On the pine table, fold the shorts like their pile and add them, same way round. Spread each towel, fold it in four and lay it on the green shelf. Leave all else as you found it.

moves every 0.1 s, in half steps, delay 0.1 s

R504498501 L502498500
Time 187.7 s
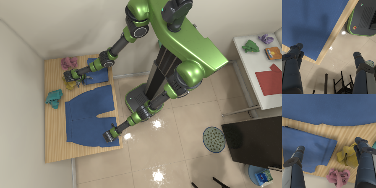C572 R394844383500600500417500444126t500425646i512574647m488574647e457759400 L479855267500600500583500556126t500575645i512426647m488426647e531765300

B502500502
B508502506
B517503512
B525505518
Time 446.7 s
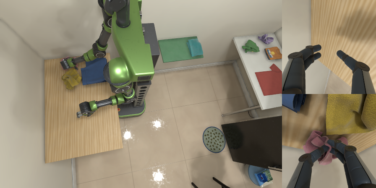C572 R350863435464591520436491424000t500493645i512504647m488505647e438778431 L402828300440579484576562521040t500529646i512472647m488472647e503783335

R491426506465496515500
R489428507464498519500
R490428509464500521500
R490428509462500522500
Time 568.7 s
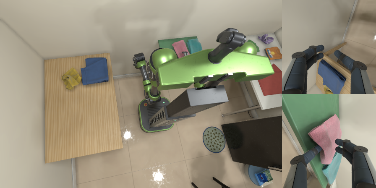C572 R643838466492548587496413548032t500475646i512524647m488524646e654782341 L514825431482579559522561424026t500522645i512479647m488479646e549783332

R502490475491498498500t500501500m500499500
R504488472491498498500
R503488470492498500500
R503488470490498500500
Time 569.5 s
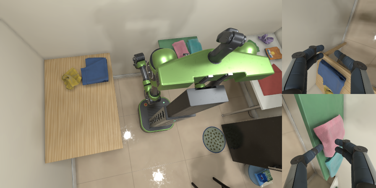C572 R644835458491558581494419558030t500476646i512523646m488523646e654781337 L514825431482579559522561424026t500522645i512479647m488479646e549783332

R505460468483496498500
R505458468483496498500
R504460472485496497500
R503470479489498498500
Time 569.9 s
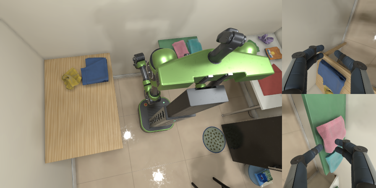C572 R645828453490565575491424565030t500476646i512523646m488523646e654781336 L514825431482579559522561424026t500522645i512479647m488479646e549783332

hold
hold
hold
hold
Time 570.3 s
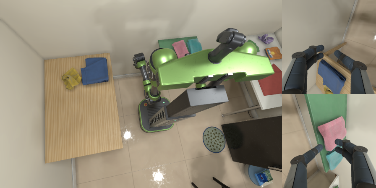C572 R645826451490568573491427567030t500476646i512523646m488523646e654781336 L514825431482579559522561424026t500522645i512479647m488479646e549783332

hold
B501501504
B502502512
B504503521
B506504530
B508505539
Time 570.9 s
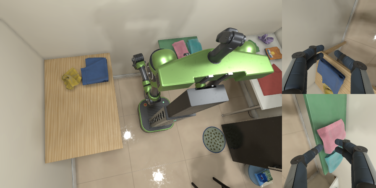C572 R641826453488568572489427567030t500476646i512523646m488523646e653781339 L511825429480579558525562425026t500522645i512479647m488479646e548783331

B509506547
B511507554
B512508560
B513509566
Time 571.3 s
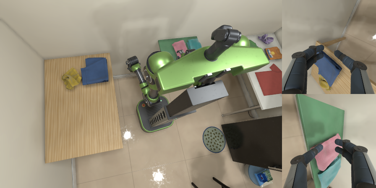C572 R622826460478568570480427565030t500476646i512523646m488523646e649781349 L496825420473579555534561429026t500522645i512479647m488479646e546783327

B514510572
B515511577
B515512581
B516512583
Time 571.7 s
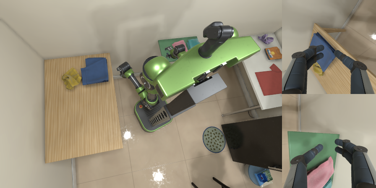C572 R591826467464568564467427560030t500476646i512523646m488523646e641781364 L476825402462579549548561437026t500522645i512479647m488479646e544783322

B516512585
B516512585
B516512585
B516512584
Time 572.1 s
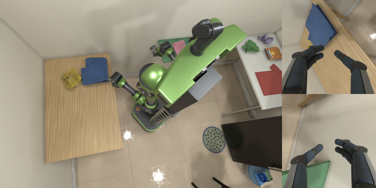C572 R553826467450568553454427550030t500476646i512523646m488523646e627781378 L457825375452579538562561451026t500522645i512479647m488479646e543783314

B516512583
B515512579
B515511575
B514510570
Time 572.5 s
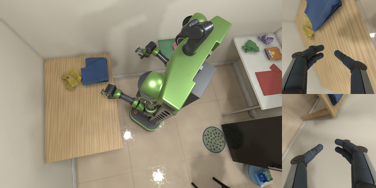C572 R521826458440568542444427539030t500476646i512523646m488523646e610781389 L447825349445579527571561465026t500522645i512479647m488479646e544783306

B513509565
B511508559
B510507552
B508506544
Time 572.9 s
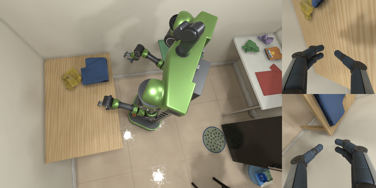C572 R493826445433568529437427527030t500476646i512523646m488523646e595781394 L442826323441579515576561480026t500522645i512479647m488479646e546783301

B507505536
B505503528
B504502519
B502501509
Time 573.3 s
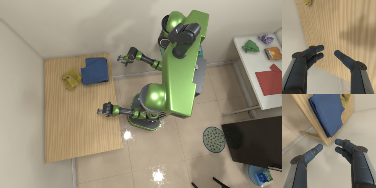C572 R477826433430568520434427518030t500476646i512523646m488523646e586781396 L443825305439579508578561490026t500522645i512479647m488479646e548783298

B504499505
B510495509
B521489518
B531484527
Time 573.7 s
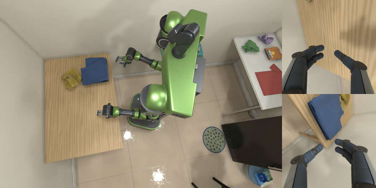C572 R474826431429568518434427517030t500476646i512523646m488523646e583781397 L443825303439579506578562492026t500522645i512479647m488479646e547783298

B541479536
B549476543
B556473548
B560472551
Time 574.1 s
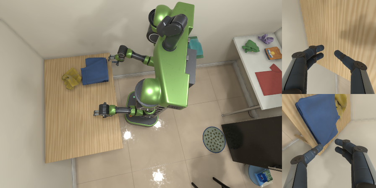C572 R452825434427568511433427510030t500476646i512523646m488523646e564781410 L434825303438579500579562500026t500522645i512479647m488479646e538783308

B561471553
B561471554
B559471553
B556473549
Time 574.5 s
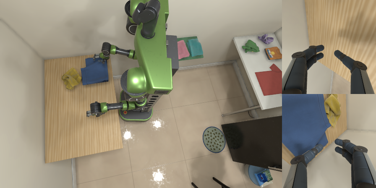C572 R417826433427568500432427500030t500476646i512523646m488523646e532781427 L419825301439579490578561512026t500522645i512479647m488479646e523783322

B550476543
B543479537
B533483530
R507496496 B523488521
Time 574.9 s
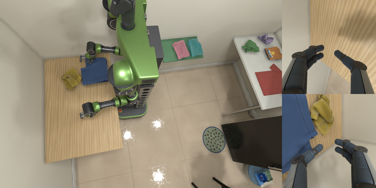C572 R388826429428568490432427491030t500476646i512523646m488523646e504781437 L407826298441579483576561522026t500522645i512479647m488479646e508783332

B512494511
hold
hold
hold
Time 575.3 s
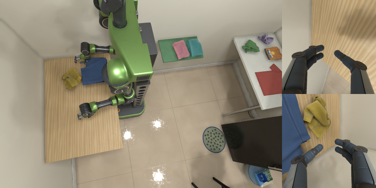C572 R380826426428568487433427488030t500476646i512523646m488523646e495780439 L404825296442579480575561525026t500522645i512479647m488479646e503783335

hold
hold
hold
hold
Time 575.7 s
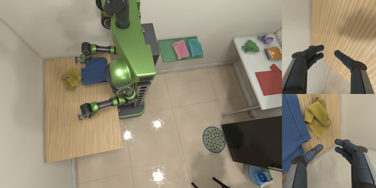C572 R381826426428568487433427488030t500476646i512523646m488523646e495781439 L405825296442579480575562525026t500522645i512479647m488479646e503783334

hold
hold
R494502501503490495500t500496500i500504500m500505500
R480508504506482491500t500487500i500512500m500513500
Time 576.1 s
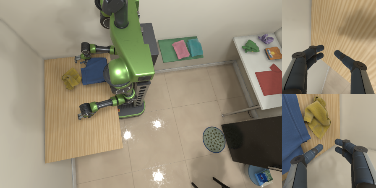C572 R380826426428568487433427488030t500476646i512523646m488523646e495781439 L404825296442579480575561525026t500522645i512479647m488479646e503783334

R469514506507472486500i500512500
R463518508509468484500
R461518508509466484500
R461520508511464482500
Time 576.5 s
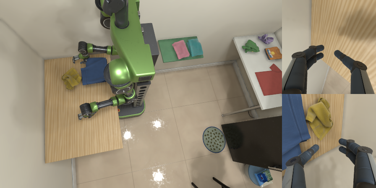C572 R378827426433572482431431479052t500465646i512533647m488534647e487783438 L405825296442579480575561525026t500522645i512479647m488479646e503783334

R463520508512464481500
R461522508512462479500
R460522506512460479500
R460524504512460479500
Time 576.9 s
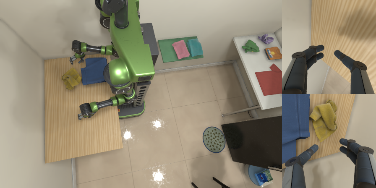C572 R370831428446580474431440459055t500463646i512536646m488536646e474784437 L405825296442579480575561525026t500522645i512479647m488479646e503783334

R460524502512458479500
R461524500512458479500
R463526497514458481500
R465526497517458482500
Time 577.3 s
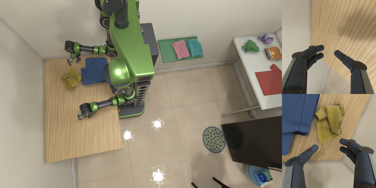C572 R364836428463587469436452440056t500463646i512536646m488536646e460784436 L405825296442579480575561525026t500522645i512479647m488479646e503783334

R464528495520458486500
R466528495522458487500
R468530492523456491500
R470530492523458491500
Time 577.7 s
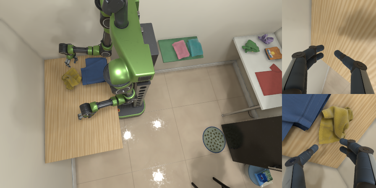C572 R358841427478593471448464423056t500463646i512536646m488536646e448783435 L405825296442579480575561525026t500522645i512479647m488479646e503783335

R470530492523458493500
R472528493523460493500
R474528493523460493500
R474528495521462494500
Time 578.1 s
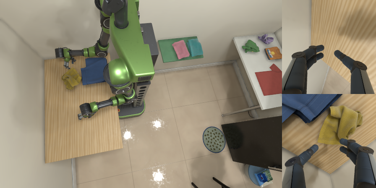C572 R353846426489597479467476409056t500463646i512536646m488536646e439780433 L405825296442579480575561525026t500522645i512479647m488479646e503783335

R476528495521464494500
R478526494519466494500
R480526494519468494500
R483524495515470495500
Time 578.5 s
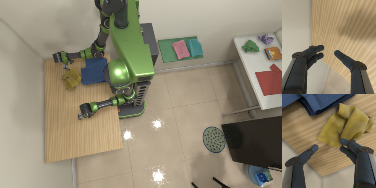C572 R349851426496599489486489402056t500463646i512536646m488536646e433778430 L405825296442579480575561525026t500522645i512479647m488479646e503783335

R489516496511478496500
hold
hold
hold
